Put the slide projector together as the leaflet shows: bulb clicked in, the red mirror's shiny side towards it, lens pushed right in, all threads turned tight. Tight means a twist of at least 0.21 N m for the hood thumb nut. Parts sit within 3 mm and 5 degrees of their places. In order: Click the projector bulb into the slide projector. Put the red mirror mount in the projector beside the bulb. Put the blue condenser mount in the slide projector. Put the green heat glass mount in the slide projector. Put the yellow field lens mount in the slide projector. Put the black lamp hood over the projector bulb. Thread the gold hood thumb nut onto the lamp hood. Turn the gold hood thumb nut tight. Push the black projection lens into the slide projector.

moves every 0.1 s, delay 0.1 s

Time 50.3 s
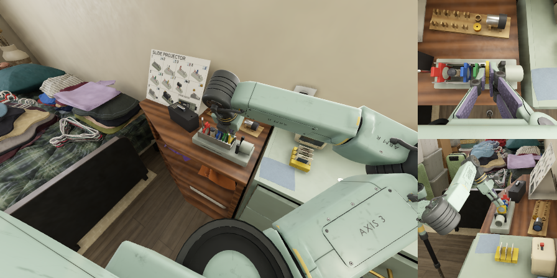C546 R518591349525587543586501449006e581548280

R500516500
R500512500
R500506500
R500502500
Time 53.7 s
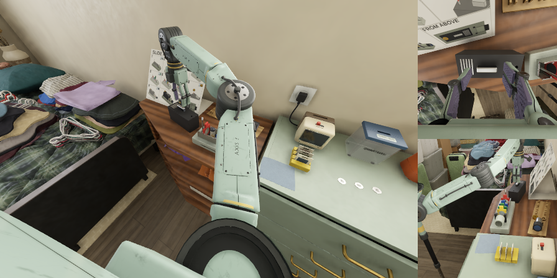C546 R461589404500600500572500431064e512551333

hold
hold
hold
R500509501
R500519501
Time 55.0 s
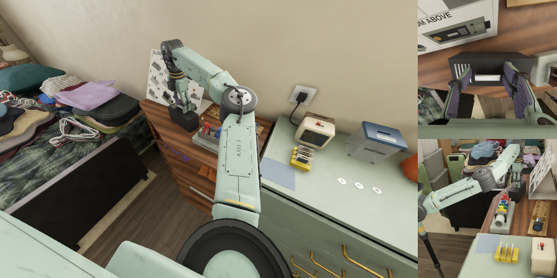C546 R461598404500600500572500431064e515555334

R500500500500500500460
R500500500500500500460
R500500500500500500490
R500500500500500500490
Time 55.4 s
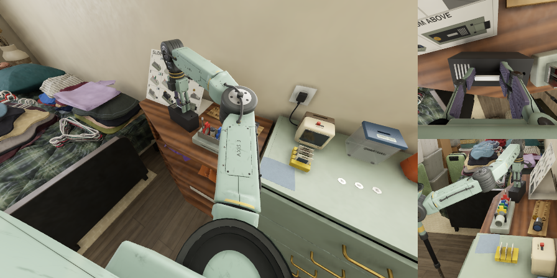C546 R461598404500600500572500431050e515555334

R500500500500500500490
hold
hold
R500486500
R500472499500498500500
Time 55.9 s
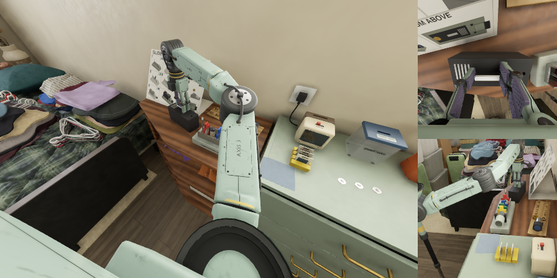C546 R461598404500600500572500431049e515555334

R502460496500494500500
R506459493500487500500
R511459489500477500500
R515462485500467500500
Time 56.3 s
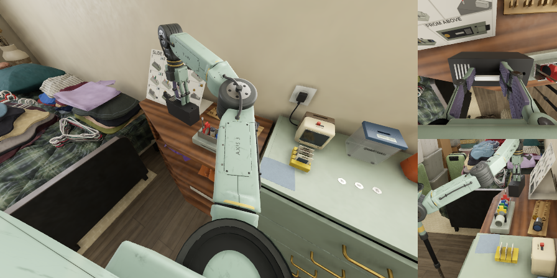C546 R462585402500600500578500438049e513549332

R518469482500461500500e520490493
R519476480500460500500
R519481480499459500500
R519482480499458500500
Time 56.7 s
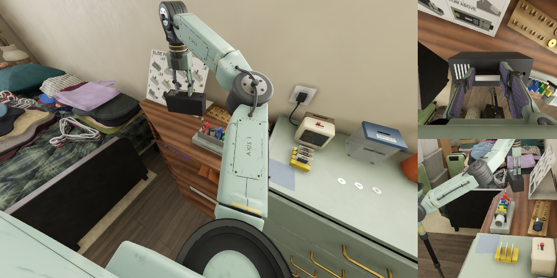C546 R470571394500600501600500493049e524543328

R518484480499459500500
R518484480500459500500
R518484481500459500500e520489488
R519483481499459499500e519488486
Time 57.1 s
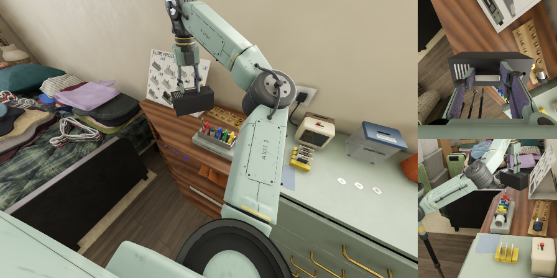C546 R478564386500600501587500550049e533541324

R519483480499459499500e518490487
R518483480499458500500e518491486
R518484480500459500500e518488484
R519483480500459500500e517486482
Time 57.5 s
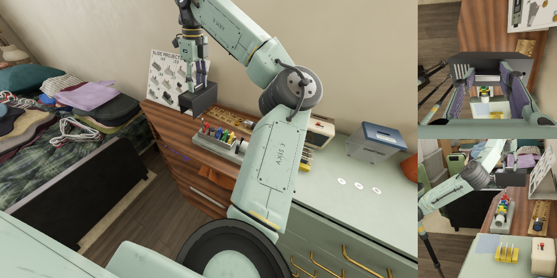C546 R485558379500600500550500587049e539538319

R518483480500459500500e516486481
R518483480499458500500e514485481
R518483480500459499500e514485480
R519484480500459499500e514486479
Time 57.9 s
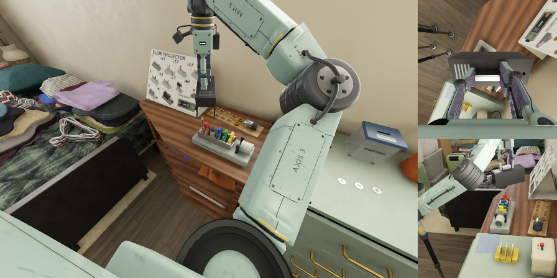C546 R492551371499600500492500600049e547532311

R519487481500459500500e515489479
R518493481499460500500e515494481
R517504482499461500500e519505485
R515516484500466499500e522515491
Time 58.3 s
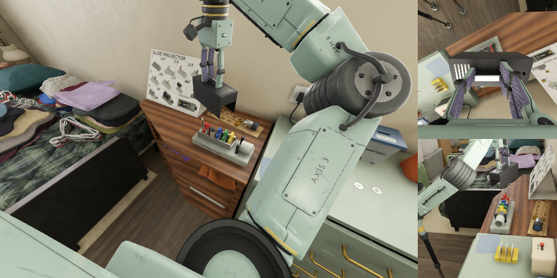C546 R500546362499600500438499578049e553528303

R511527490500477500500e521520496
R505531495499489500500e516519498
R501529499
R500523500
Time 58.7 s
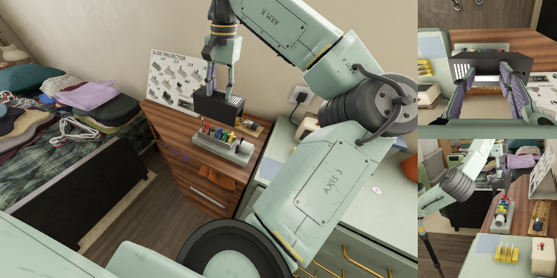C546 R505556358500600500415500552049e562535300

R500514500
R500506500
hold
hold
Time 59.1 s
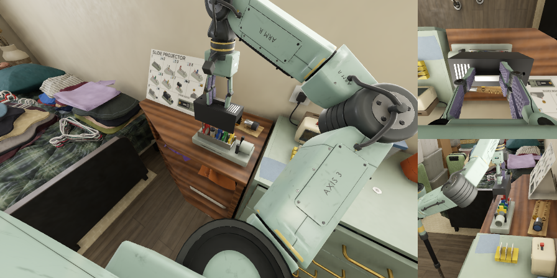C546 R505563358500600500414500552049e564538300

hold
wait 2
R500510500
R500521501
R500529501
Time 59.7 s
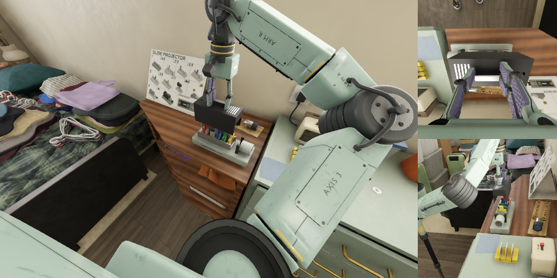C546 R505566358500600500415500552049e564539300

R500528501
R500524500
R500520500
R500517500
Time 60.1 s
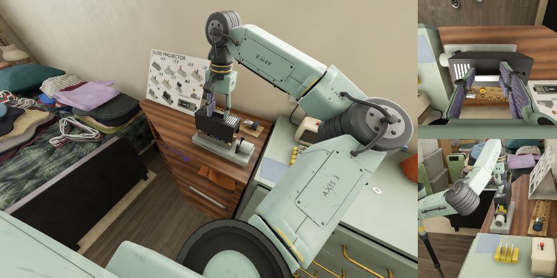C546 R505578358500600500415500552049e568546301

R500514500
R500514499
R500514500
R500514500
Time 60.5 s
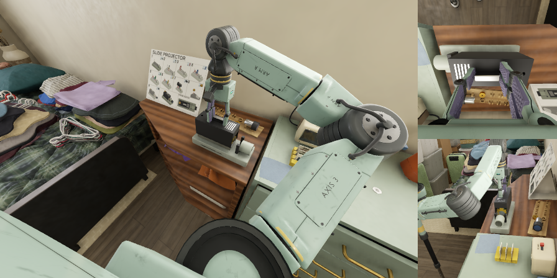C546 R505584358500600500415500552049e569548301

R500513500
R500509500
R500505500
hold
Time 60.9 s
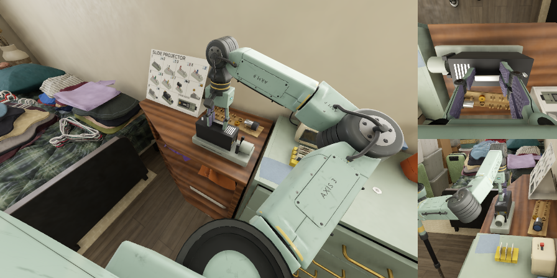C546 R505588358500600500415500552049e570551301

hold
hold
R500501500500500500511
hold
hold
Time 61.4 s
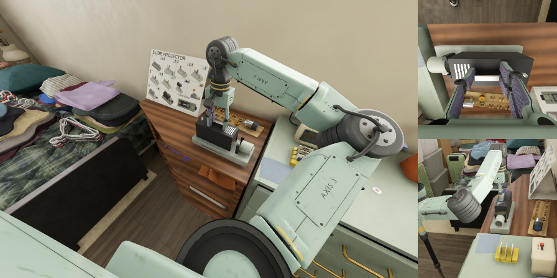C546 R505589358500600500415500552051e570551301

R500500500
hold
hold
R500487501
R502475503500500500480
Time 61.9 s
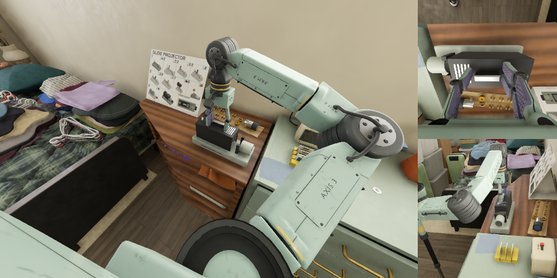C546 R505589358500600500415500552061e570550301

R510474512500499500500
R519484523
R525502531500499500500e497500504
R527518534500498500500e498497501
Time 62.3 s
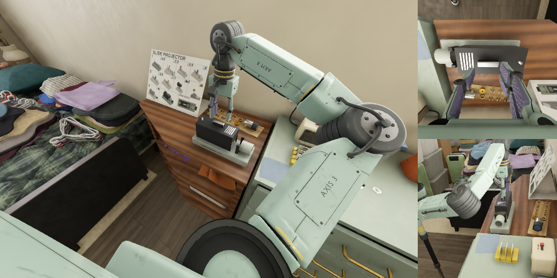C546 R509580363500600500414500551047e568548302

R528527535e498501503
R528528535501498499500
R527528534
R528528534501498499500
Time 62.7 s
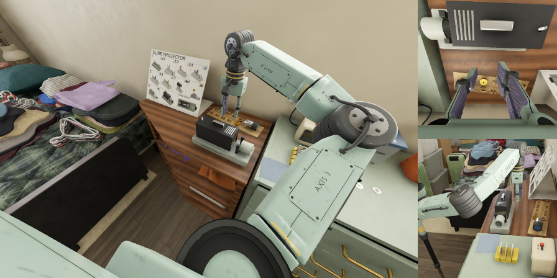C546 R520589377500600499413500549041e567549304

R527528533
R525527531501498500500
R517524521
R509520511
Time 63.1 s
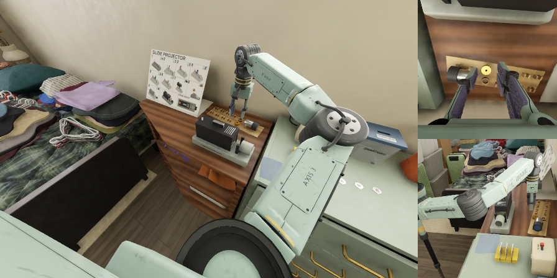C546 R531600391500600499412500547041e564556309

R503513505
R501506502
hold
R500501500
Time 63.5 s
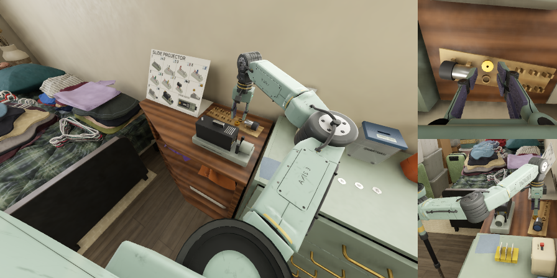C546 R533606394500600500411500546041e564559310

hold
hold
hold
R500511500
R500521500
